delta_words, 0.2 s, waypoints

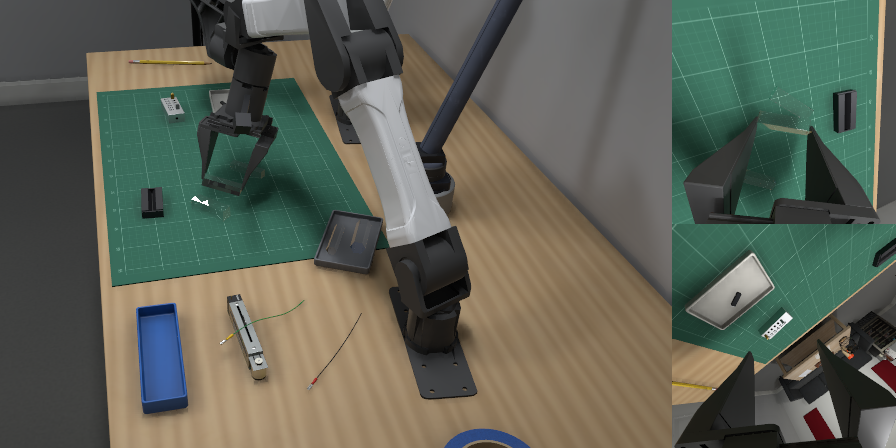R -188 543 1278, -51 79 -35, 0 -41 -91, 75. L -137 607 957, -22 95 -22, -97 -20 13, 59. Camera 660, 3 58 81, 100 -6 0

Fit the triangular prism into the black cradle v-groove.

L left 7 down 1 tipaway 3 ccw 7 tipleft 3 close 3
